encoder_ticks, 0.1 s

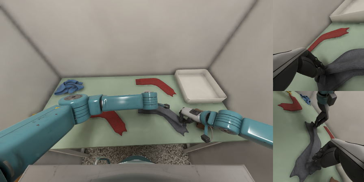R joints 11 74 -44 130 32 -41 32, 342 -260 846, 0 0 -100, 85 53 0, 0, tips 14 40 125, 24 48 125, 4 50 126. L joints 61 2 -88 87 18 -87 88, 456 -67 848, 0 0 -100, -100 -2 0, 0, tips 15 -38 125, 25 -48 125, 3 -47 125. Torso joints 338. Base. Head 0 52. Camera 133 0 1387, 61 0 -79, 0 -100 0
2173,2886,1547,3530,2408,1586,2417,0,14,40,125,24,48,125,4,50,126,2739,2069,1047,3043,2251,1056,3045,0,15,-38,125,25,-48,125,3,-47,125,338,0,0,2048,2048,2640

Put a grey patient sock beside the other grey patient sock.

2151,2873,1544,3532,2370,1586,2434,1,18,63,116,20,36,120,5,41,122,2725,2080,1037,3058,2238,1055,3057,0,18,-61,116,19,-34,119,4,-42,122,338,0,0,2048,2048,2641
